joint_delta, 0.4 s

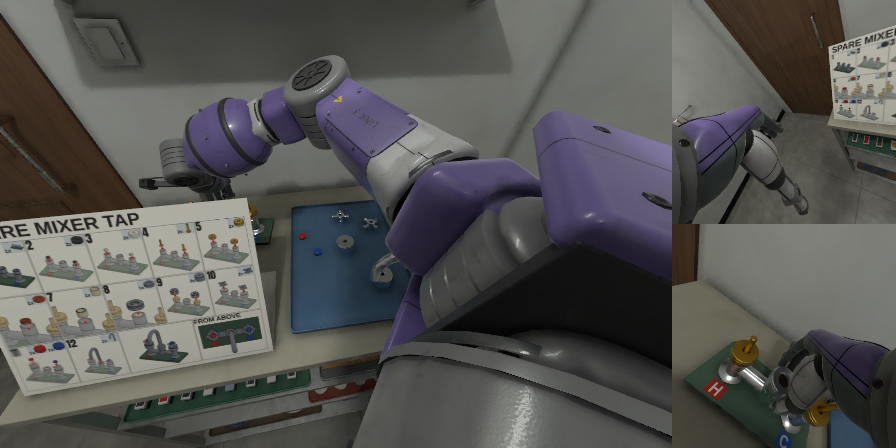R joints 125 39 -123 75 65 -66 96, 640 -328 91, -1 -1 -100, 65 -76 0, 47, tips 14 16 124, 24 78 126, 7 78 125, -10 40 65. L joints 101 80 -39 131 84 -95 47, 401 291 319, 0 0 -100, -100 0 0, 96, tips 15 12 123, 21 -106 124, 4 -106 125, -13 -107 122. Torso joints 444. Base. Head -60 43. Camera 123 -72 485, 37 -64 -68, -86 -51 0

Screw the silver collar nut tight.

R522594488559506708200485t501508500i500491500m500492500r500500500 L502499501499501498499500 T499 E501500
